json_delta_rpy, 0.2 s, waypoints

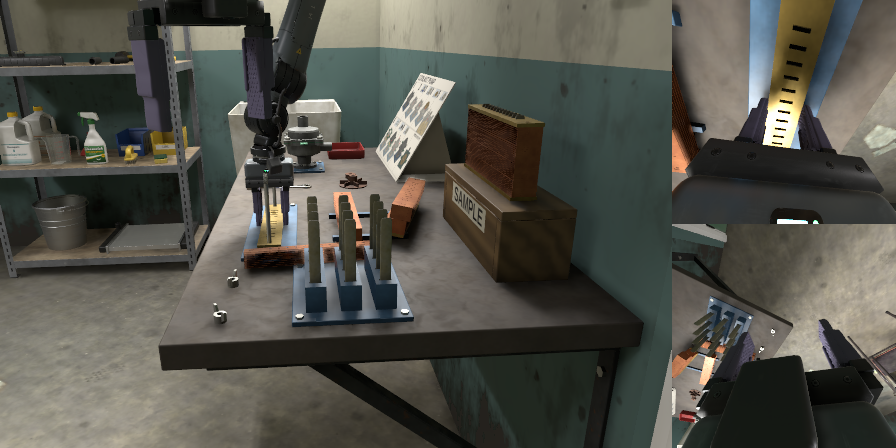R 463 1 315, 0 0 -100, 0 -100 0, 94. L 40 365 25, 0 1 -100, -64 -77 0, 43. Base. Camera 903 -254 374, -69 64 -33, 68 73 -2

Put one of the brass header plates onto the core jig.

{"right": {"position": {"x": -0.2, "y": 0.2, "z": -0.4}}, "left": {"position": {"x": 0.0, "y": -0.1, "z": -1.4}, "rotation": {"roll": 0.0, "pitch": 0.0, "yaw": -0.1}, "grip": 0.58}, "base": {"forward": 0.0, "left": -0.1, "turn_left": 0.0}}
